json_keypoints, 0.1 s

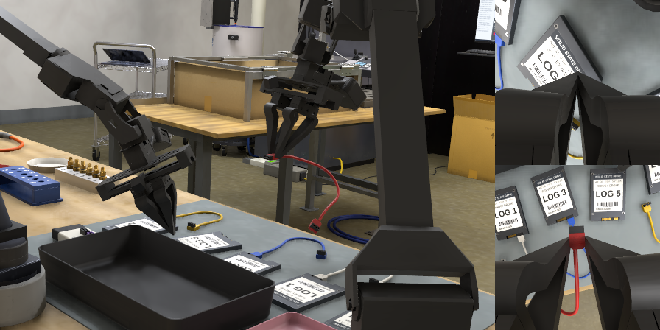R 386 -122 1007, -33 11 -94, 35 94 -1, 13. L 296 3 882, 26 -37 -89, -40 80 -45, 0. Camera -444 -658 1206, 80 57 -22, 59 -81 5
{"right": {"points": [425.6, -135.7, 1119.6, 380.2, -137.7, 1007.4, 391.6, -106.9, 1007.0]}, "left": {"points": [265.8, 47.7, 989.0, 292.5, 10.7, 877.6, 300.4, -5.3, 886.6]}}

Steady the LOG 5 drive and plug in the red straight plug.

{"right": {"points": [437.4, -97.0, 1115.9, 392.6, -95.9, 1003.7, 403.2, -69.7, 1003.3]}, "left": {"points": [265.9, 47.1, 988.8, 292.6, 10.0, 877.4, 300.5, -6.0, 886.4]}}
